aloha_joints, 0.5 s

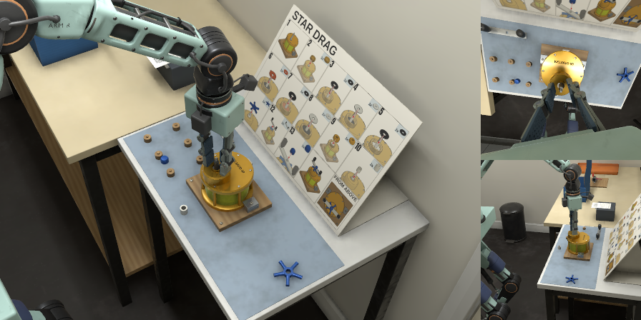R joints -16 34 -22 94 16 54 -31, 553 -3 913, 1 1 -100, 33 -95 0, 30. Torso joints 311. Base. Camera 116 -679 1857, 38 52 -76, 81 -58 1
[-0.275, 0.593, -0.388, 1.646, 0.271, 0.946, -0.543, 0.22, 0.311, 0.000, 0.000, 0.000]

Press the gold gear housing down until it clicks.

[-0.266, 0.626, -0.377, 1.646, 0.281, 0.922, -0.549, 0.22, 0.309, 0.000, 0.000, 0.000]
